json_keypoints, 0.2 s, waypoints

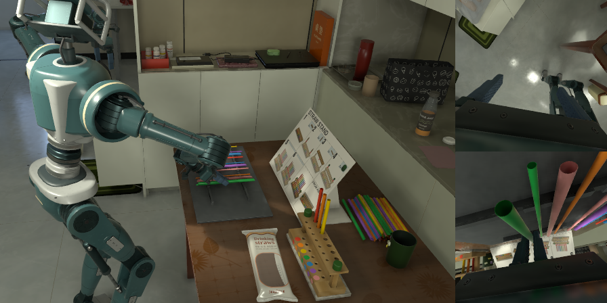R 457 -272 806, 66 -38 -65, 51 86 2, 10. L 353 441 1096, 0 0 -100, 0 -100 0, 110. Base. Camera -463 -1267 1766, 58 63 -52, 75 -66 4
{"right": {"points": [377.4, -226.2, 883.2, 449.3, -284.6, 805.5, 464.6, -258.8, 806.1]}, "left": {"points": [353.0, 440.6, 1215.9, 353.0, 375.5, 1095.9, 353.0, 505.5, 1095.9]}, "base": [0.0, 0.0, 0.000]}

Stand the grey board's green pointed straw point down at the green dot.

{"right": {"points": [376.1, -240.9, 918.2, 445.7, -299.3, 838.7, 463.1, -277.8, 842.9]}, "left": {"points": [352.9, 440.5, 1215.9, 352.9, 375.5, 1095.9, 352.9, 505.5, 1095.9]}, "base": [-0.1, -0.1, 0.000]}
